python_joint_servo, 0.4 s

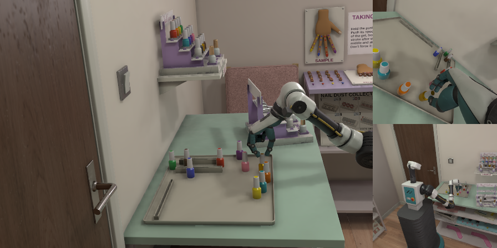R joints 28 32 115 30 -96 14, 525 -355 79, 0 0 -100, 100 -3 0, 15, tips 15 31 124, 24 60 126, 6 62 125, -10 40 66, -21 39 60. Torso joints 248. Base. Camera 474 1148 691, 19 -93 -31, -98 -17 -8
arm.servo_j([0.494, 0.560, 2.006, 0.520, -1.673, 0.245])
arm.gripper.move(0.015)
arm.move_thumb(0.015, 0.031, 0.124)
arm.move_index(0.024, 0.060, 0.126)
arm.move_middle(0.006, 0.062, 0.125)
arm.move_ring(-0.010, 0.040, 0.066)
arm.move_little(-0.021, 0.039, 0.060)
torso.move(0.248)
base.move(0.000, 0.000, 0.000)

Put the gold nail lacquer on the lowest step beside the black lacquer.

arm.servo_j([0.463, 0.549, 1.994, 0.501, -1.635, 0.236])
arm.gripper.move(0.000)
arm.move_thumb(0.015, 0.033, 0.124)
arm.move_index(0.024, 0.058, 0.125)
arm.move_middle(0.006, 0.056, 0.125)
arm.move_little(-0.021, 0.039, 0.059)
